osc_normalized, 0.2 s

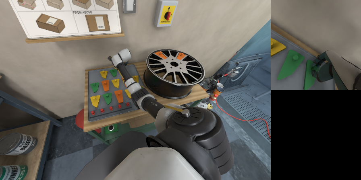R 648 -397 834, 0 0 -100, 88 -47 0, 9, tips 15 34 124, 24 58 125, 6 58 125, -9 40 62, -20 38 55. Base. Head -40 49. Camera 94 -54 1371, 44 -42 -80, -63 -77 5

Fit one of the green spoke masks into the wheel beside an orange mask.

[-0.009, -0.041, 0.131, 0.002, 0.003, 0.014, 1.00, 0.000, 0.000, 0.000, 0.000, 0.000, 0.000, 0.000, 0.000, 0.000, 0.000, 0.000, 0.000, 0.000, 0.000, 0.000, 0.000, 0.000, 0.000, 0.000, 0.000]
